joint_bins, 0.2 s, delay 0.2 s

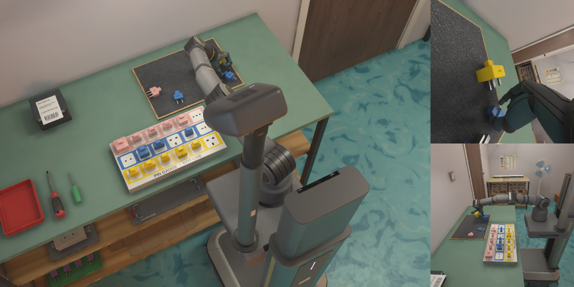R joints -17 72 -42 44 -2 72 64, 604 -108 38, -32 -12 -94, 36 -93 0, 17, tips 13 19 104, 13 60 106, 5 37 62. Torso joints 486. Base. Camera -455 417 1415, 48 -21 -85, -44 -90 -3

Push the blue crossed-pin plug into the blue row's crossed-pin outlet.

128 128 128 128 128 128 128 53 128 128 128 128 128 128 128 128 128 128 128 128 128
